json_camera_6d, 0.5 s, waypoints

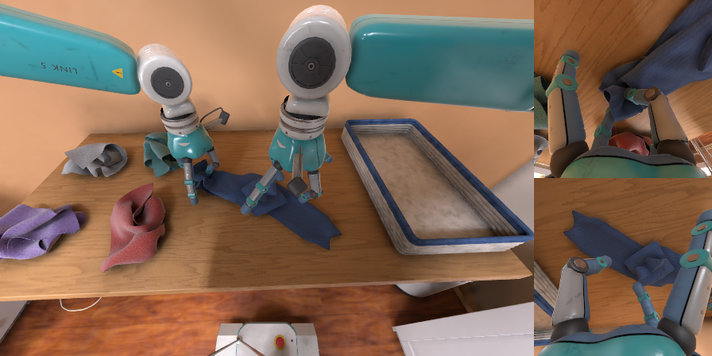R 45 15 353, -1 66 75, -60 -60 53, 46, tips 0 -30 123, 98 0 107, 0 30 123, -98 0 107. L -150 -11 443, 1 66 75, 100 -1 0, 2, tips 0 10 122, 75 0 122, 0 -6 123, -75 0 122. Base. Head 0 48. Camera 354, 0 -67 -74
{"right": {"position": [0.045, 0.015, 0.353], "rotation": [-0.800, 0.445, -0.402, -0.599, -0.604, 0.525], "gripper": 0.046, "thumb": [0.000, -0.030, 0.123], "index": [0.098, 0.000, 0.107], "middle": [0.000, 0.030, 0.123], "ring": [-0.098, 0.000, 0.107]}, "left": {"position": [-0.150, -0.011, 0.443], "rotation": [-0.008, -0.747, 0.664, 1.000, -0.012, -0.001], "gripper": 0.002, "thumb": [0.000, 0.010, 0.122], "index": [0.075, 0.000, 0.122], "middle": [0.000, -0.006, 0.123], "ring": [-0.075, 0.000, 0.122]}, "base": [0.000, 0.000, 0.000], "head": [0.001, 0.838]}

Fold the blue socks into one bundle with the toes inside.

{"right": {"position": [0.082, 0.048, 0.339], "rotation": [-0.794, 0.451, -0.408, -0.608, -0.599, 0.520], "gripper": 0.046, "thumb": [0.000, -0.030, 0.123], "index": [0.098, 0.000, 0.106], "middle": [0.000, 0.030, 0.123], "ring": [-0.098, 0.000, 0.106]}, "left": {"position": [-0.150, -0.011, 0.443], "rotation": [-0.009, -0.747, 0.664, 1.000, -0.013, -0.001], "gripper": 0.000, "thumb": [0.000, -0.021, 0.095], "index": [0.076, 0.000, 0.122], "middle": [0.000, 0.035, 0.074], "ring": [-0.076, 0.000, 0.122]}, "base": [0.000, 0.000, 0.000], "head": [0.002, 0.838]}
